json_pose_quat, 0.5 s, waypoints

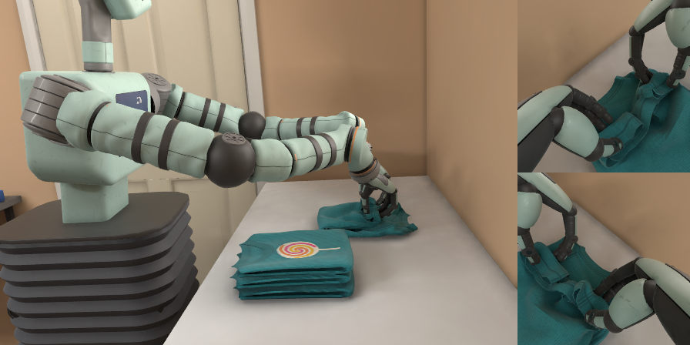R 639 16 55, -20 31 -93, 98 13 -17, 21, tips 12 23 104, 18 56 105, 3 56 106. L 649 112 50, -26 -27 -93, -93 33 17, 22, tips 12 -22 104, 18 -56 105, 3 -56 105. Base. Camera 479 -936 391, -10 97 -23, 99 8 -9
{"right": {"position": [0.639, 0.016, 0.055], "rotation": [0.184, -0.656, -0.730, -0.051], "gripper": 0.021, "thumb": [0.012, 0.023, 0.104], "index": [0.018, 0.056, 0.105], "middle": [0.003, 0.056, 0.106]}, "left": {"position": [0.649, 0.112, 0.050], "rotation": [0.188, 0.580, -0.792, 0.032], "gripper": 0.022, "thumb": [0.012, -0.022, 0.104], "index": [0.018, -0.056, 0.105], "middle": [0.003, -0.056, 0.105]}, "base": [0.000, 0.000, 0.000]}

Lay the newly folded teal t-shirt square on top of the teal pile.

{"right": {"position": [0.635, 0.016, 0.056], "rotation": [0.157, -0.654, -0.736, -0.070], "gripper": 0.034, "thumb": [0.012, 0.014, 0.105], "index": [0.018, 0.065, 0.105], "middle": [0.003, 0.065, 0.106]}, "left": {"position": [0.645, 0.112, 0.051], "rotation": [0.163, 0.577, -0.798, 0.056], "gripper": 0.036, "thumb": [0.012, -0.013, 0.104], "index": [0.018, -0.066, 0.105], "middle": [0.003, -0.065, 0.105]}}
